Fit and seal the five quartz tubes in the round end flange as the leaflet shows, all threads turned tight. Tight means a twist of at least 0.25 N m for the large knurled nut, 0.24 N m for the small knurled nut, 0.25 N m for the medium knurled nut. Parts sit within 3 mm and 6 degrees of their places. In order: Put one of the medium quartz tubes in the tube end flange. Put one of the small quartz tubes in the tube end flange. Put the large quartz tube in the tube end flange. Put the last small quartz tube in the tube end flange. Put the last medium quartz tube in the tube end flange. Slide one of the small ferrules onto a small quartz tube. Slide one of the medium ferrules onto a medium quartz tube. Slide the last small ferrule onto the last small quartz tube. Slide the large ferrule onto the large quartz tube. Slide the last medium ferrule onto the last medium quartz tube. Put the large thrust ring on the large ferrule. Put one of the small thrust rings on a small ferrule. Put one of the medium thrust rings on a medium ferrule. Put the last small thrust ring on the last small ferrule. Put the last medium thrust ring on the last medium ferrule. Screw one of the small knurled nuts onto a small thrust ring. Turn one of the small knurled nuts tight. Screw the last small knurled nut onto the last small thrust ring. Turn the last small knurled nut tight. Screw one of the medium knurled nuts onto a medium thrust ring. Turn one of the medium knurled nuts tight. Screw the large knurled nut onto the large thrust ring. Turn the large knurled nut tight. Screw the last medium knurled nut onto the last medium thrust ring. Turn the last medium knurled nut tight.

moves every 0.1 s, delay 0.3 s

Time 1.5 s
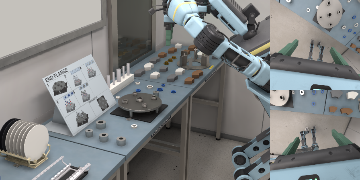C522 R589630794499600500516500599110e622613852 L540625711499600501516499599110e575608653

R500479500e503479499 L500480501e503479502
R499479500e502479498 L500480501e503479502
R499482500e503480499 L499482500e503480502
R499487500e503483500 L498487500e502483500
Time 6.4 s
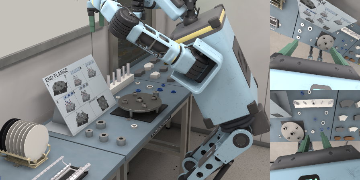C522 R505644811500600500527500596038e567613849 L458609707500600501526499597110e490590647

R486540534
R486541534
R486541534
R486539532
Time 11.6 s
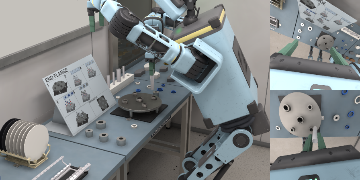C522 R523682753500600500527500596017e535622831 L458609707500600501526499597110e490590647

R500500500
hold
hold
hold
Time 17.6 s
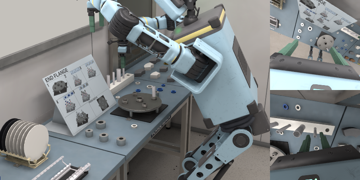C522 R484699835500600500512500599032e558632849 L458609707500600501526499597110e490590647

R500503500
hold
R501500500500500500477
hold
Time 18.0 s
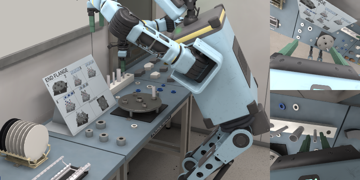C522 R484704835500600500512500599032e558635848 L458609707500600501526499597110e490590647

R500500500
hold
R500498500
R500490500
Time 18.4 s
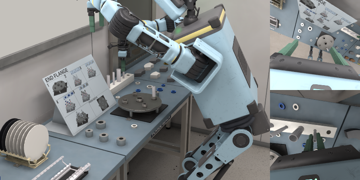C522 R484704835500600500512500599012e558635848 L458609707500600501526499597110e490590647

R500481500500500500497
R500472500
R500465499
R501461494
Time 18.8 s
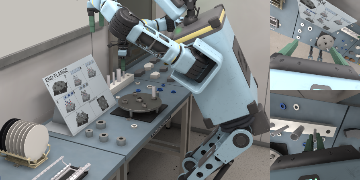C522 R484701835500600500512500599012e558634849 L458609707500600501526499597110e490590647

R504461487
R508467472e500485499
R511477457e498488498
R513489449e495493497
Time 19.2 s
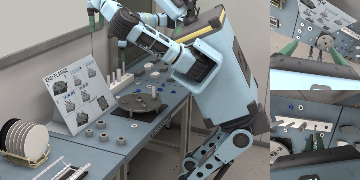C522 R484686833500600500512500599011e559629849 L458609707500600501526499597110e490590647

R514496447e491493495
R515501447
R515503446
R514505447
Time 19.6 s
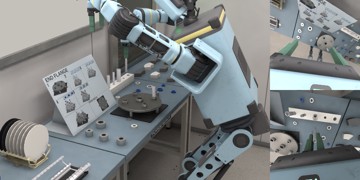C522 R489677814499600501512499599011e558624848 L458609707500600501526499597110e490590647

R514506447499500499500
R514506447e475496483
R514506446
R514505447
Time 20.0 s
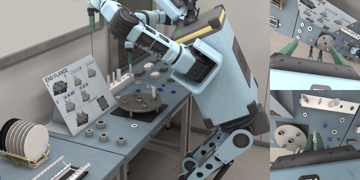C522 R495679791499600501512499599011e552623844 L458609707500600501526499597110e490590647

R514505447
R514504447
R514503446e469494464
R514502447
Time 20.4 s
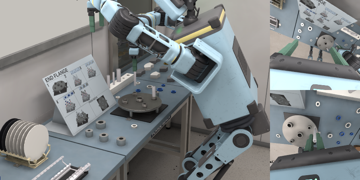C522 R500681768500600500512500599011e540622836 L458609707500600501526499597110e490590647

R514501448
R514502448
R512502452
R509502463
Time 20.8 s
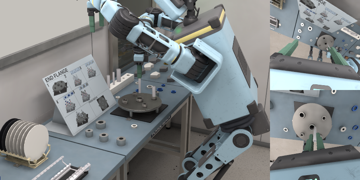C522 R506682744499600500512500599011e526620820 L458609707500600501526499597110e490590647

R506502476500500500500
R503502488
R501501497
hold
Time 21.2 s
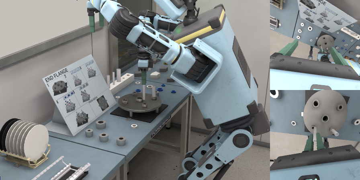C522 R511683725499600500512500599011e517620803 L458609707500600501526499597110e490590647

hold
hold
R499505500
R499511499
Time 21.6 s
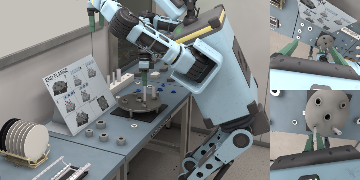C522 R511684724499600500512500599011e516620800 L458609707500600501526499597110e490590647

R500512499e499502499
R500510500e499503498
R500512500e499506500
R500516500
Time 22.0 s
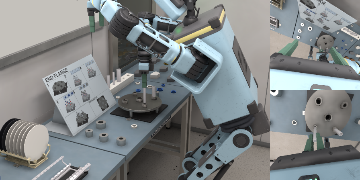C522 R511687723500600500512500599011e515622800 L458609707500600501526499597110e490590647

R499521500
R500527500
R500527500
R500524500
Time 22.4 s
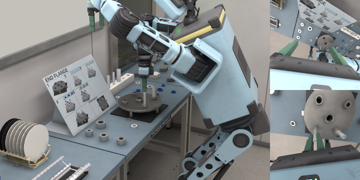C522 R511693724499600500512500599011e515624799 L458609707500600501526499597110e490590647

R500514500
R500505500
hold
hold
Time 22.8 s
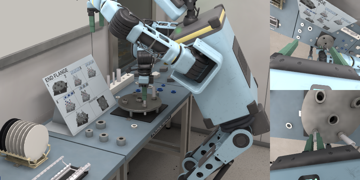C522 R511703723499600500512500599012e514631798 L458609707500600501526499597110e490590647

hold
R500503500500500499515
hold
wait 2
R500494500
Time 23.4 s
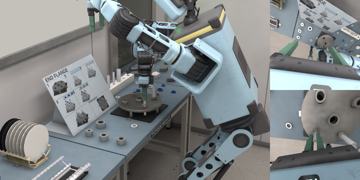C522 R511703723500600500512500599014e514631798 L458609707500600501526499597110e490590647

R500484500
R499475503
R498469506
R494472517500500500519
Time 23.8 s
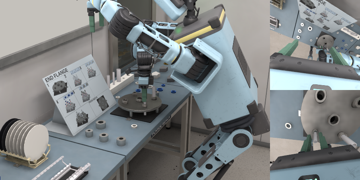C522 R511703723500600500512500599026e514632798 L458609707500600501526499597110e490590647

R488480533e514486531
R483489547e521490543
R481496553
R480499553
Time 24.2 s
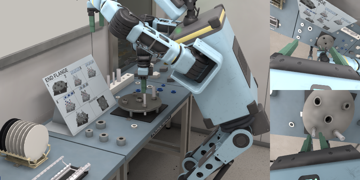C522 R510692727500600500512500599029e516625802 L458609707500600501526499597110e490590647

R481503552500500500500
R480503552
R481503553
R480503554
